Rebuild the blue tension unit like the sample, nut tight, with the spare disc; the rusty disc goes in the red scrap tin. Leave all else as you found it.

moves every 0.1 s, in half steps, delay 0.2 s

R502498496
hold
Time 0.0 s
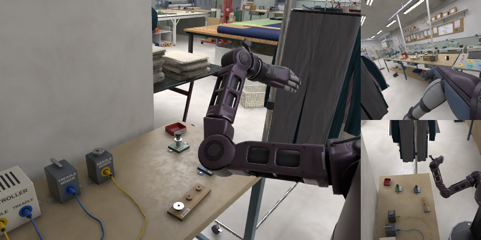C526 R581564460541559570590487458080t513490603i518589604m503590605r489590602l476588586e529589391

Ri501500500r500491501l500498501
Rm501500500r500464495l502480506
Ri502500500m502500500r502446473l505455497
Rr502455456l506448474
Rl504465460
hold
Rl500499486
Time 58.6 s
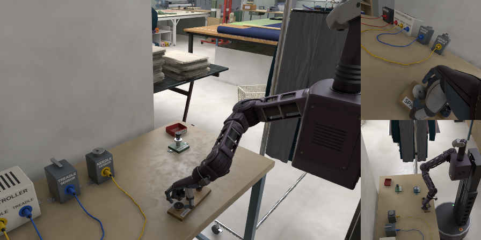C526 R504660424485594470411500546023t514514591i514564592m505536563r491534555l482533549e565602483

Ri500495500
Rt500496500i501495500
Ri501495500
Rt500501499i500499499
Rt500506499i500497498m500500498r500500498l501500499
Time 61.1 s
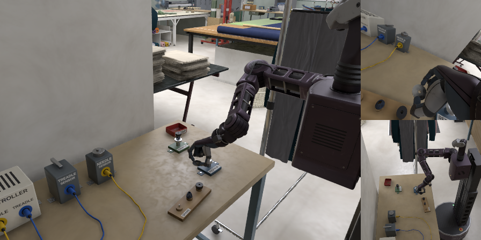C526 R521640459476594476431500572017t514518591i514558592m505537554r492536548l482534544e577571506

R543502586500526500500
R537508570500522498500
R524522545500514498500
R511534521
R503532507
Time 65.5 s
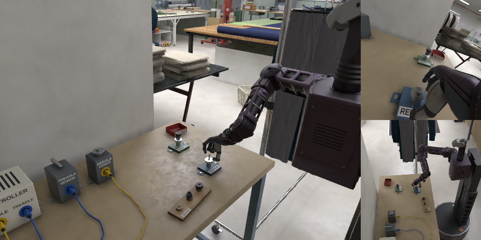C526 R534649485471594483451500587028t512511591i513568591m505537561r492534552l481533547e596576516

R488466472513474497500
R486486466517466496500l500500501
R484494461517464496500r500500502l500500501
R484496463515468495500l500500501e469482484
R487498468511474496500r500500501l500500501e473482485
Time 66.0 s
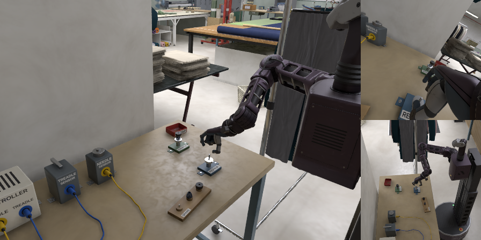C526 R531641479476596487436494577028t513511591i513568592m505536562r492534554l482533548e593569515

R492498480507484497500e484492490
Re495496497
Rl501500501
hold
hold
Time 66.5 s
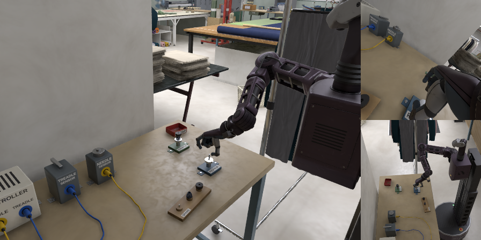C526 R529640474480597490425491565028t513511591i513568592m505536562r492534556l482533549e588566512

hold
Rt501499503i500502504m500500504
Rt502493510i502509511m499503519
Rt503486512i504516512m499521536
Rt499482509i505517508m500541537
Rt499486504i505509504m501549525
Rt499491500i504502501m501533508
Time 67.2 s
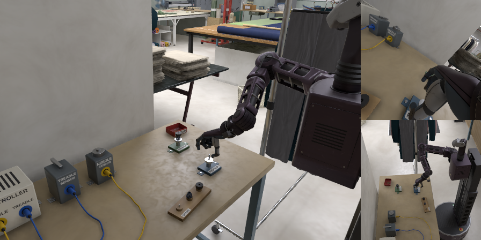C526 R529640474480597490425491565041t514505600i514578602m504539581r492534556l482533550e588566512

Rt499496500i502501500m501519501
hold
Rm500504500
R497500493502496500500t500512501i500489500m500488500
R493500484506488499500t500516502m500488500
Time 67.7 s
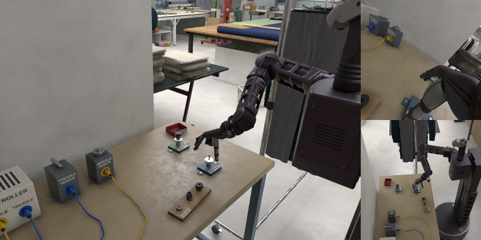C526 R529640474480597490425491565080t513489603i519587605m505589605r492534556l482533550e588566512

R491500475511480498500t500515501i500489500m500488500
R487498468513474497500t500512500i501490500m500488500
R486498462515470495500t500511500i501488500m500488500
R483498459515466495500t500501500i500497500m500495500
R483500457515464495500t500507499i500499499m500499499r500500499l500500499
